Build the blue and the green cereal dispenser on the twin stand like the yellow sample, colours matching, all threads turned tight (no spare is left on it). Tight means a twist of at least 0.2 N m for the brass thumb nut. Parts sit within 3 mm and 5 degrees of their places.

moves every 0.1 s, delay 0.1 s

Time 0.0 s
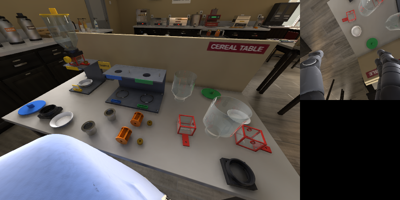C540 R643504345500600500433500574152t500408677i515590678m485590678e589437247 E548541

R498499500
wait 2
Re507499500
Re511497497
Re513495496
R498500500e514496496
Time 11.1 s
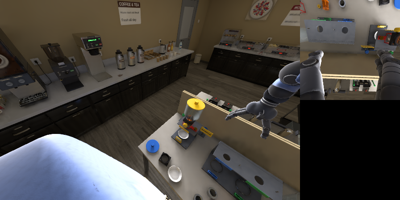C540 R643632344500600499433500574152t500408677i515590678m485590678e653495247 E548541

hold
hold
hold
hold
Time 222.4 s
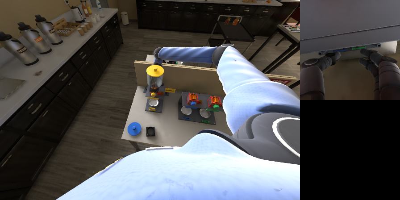C555 R513706435500600499407501537057t500460676i515539678m485539678e598583383 E485556

R485495503e487499504
R492496501e492501502
hold
hold
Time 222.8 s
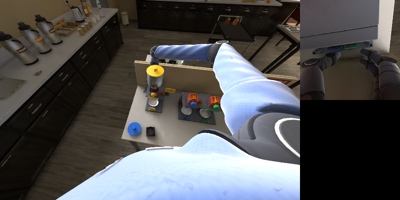C555 R508705437500600499407500537057t500460676i515539678m485539678e595583385 E485556

hold
R498505500
R497512501
R497517502
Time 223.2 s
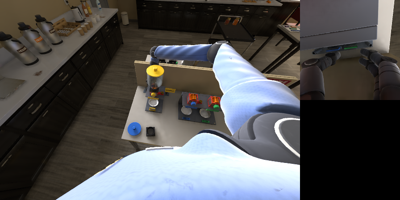C555 R508706437500600499407500537057t500460676i515539678m485539678e594583385 E485556

R498518502
R499518500
R499517499
R500515498
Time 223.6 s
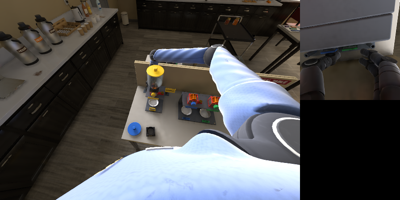C555 R507714438500600499407501537057t500460676i515539678m485539678e591588384 E485556

R500512499
R500509500
R499507499
R499504498
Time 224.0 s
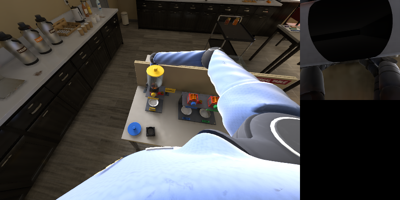C555 R507720438500600499407501537057t500460676i515539678m485539678e589591384 E485556

hold
hold
hold
Rt500505500i500496500m500496500
hold
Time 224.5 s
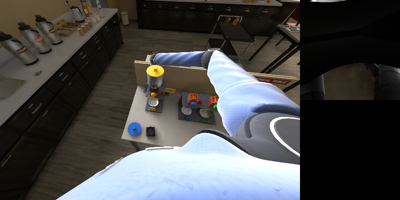C555 R507722438500600499407500537057t500460676i515539678m485539678e589592384 E485556

Ri500495500m500496500
Rt500498500i500500501m500496500
Ri500501500m500496500
Rt500501500i500499500m500501501
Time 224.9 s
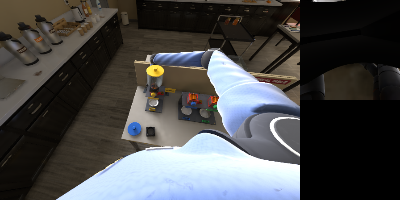C555 R507722438500600499407500537052t500461677i515537678m485534678e589592384 E485556

Rt500510498i500493498m500496499
Rt500518496i500487497m500490498
Rt500523494i500483496m500485496
R499498499i500482496
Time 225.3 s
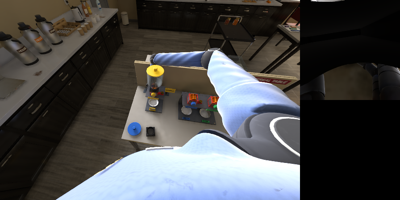C555 R507722438500600499407501537043t500466676i515537678m485525676e589592384 E485556

Rt500521494i500479495m500492498
Rt500518495
Rt500516496i500481496m500500501
Rt500514496i500483496m500503501
Rt500512497i500484497m500504501
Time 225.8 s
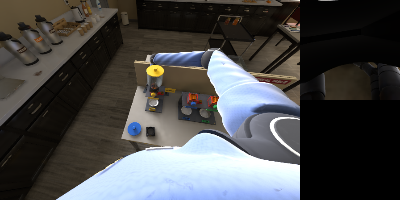C555 R507721438500600499407501537038t500467676i515538678m485517674e589592384 E485556

R499496499t500510498i500485497m500505501
R499492499i500486497
R500487499i500484497e501493502
R500483499i500483496
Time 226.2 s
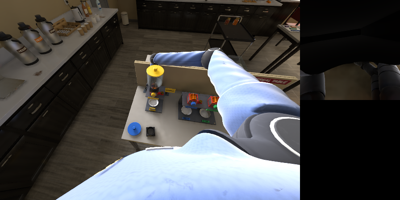C555 R507720438500600499407501537041t500467676i515538679m485522675e590592384 E485556

R499479499
R498475498
R502474496
R511476494
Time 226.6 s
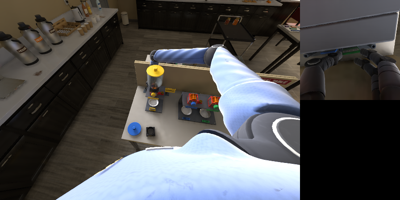C555 R507711438500600500407500537042t500466676i515538678m485523676e593586384 E485556

R521482494
R529490493500500500500
R534497492e529495490
R536498492500500500500e529496489
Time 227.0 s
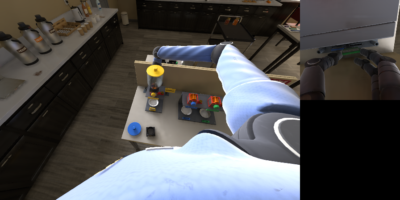C555 R517705435500600500407500537042t500466676i515538678m485523676e605582381 E485556

R535497492e529496488
R536498492e528498487
R536496492501500500500e531495485
R537491492502500499500
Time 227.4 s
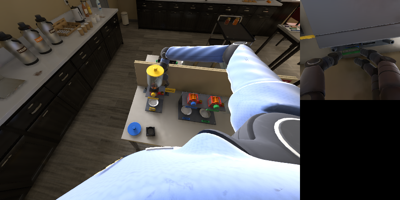C555 R530705433500600500407500537042t500466676i515538678m485523676e614581377 E485556

R536486491503500499500
R534482490504500499500
R533477489
R530470489501500500500
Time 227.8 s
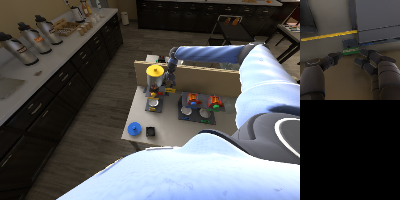C555 R548699429501600505407499537042t500466676i515538678m485523676e632575367 E485556

R529463488500498503500
R531459484499495508500
R535459480497493513500e552480455
R535459477497492515500e552481449
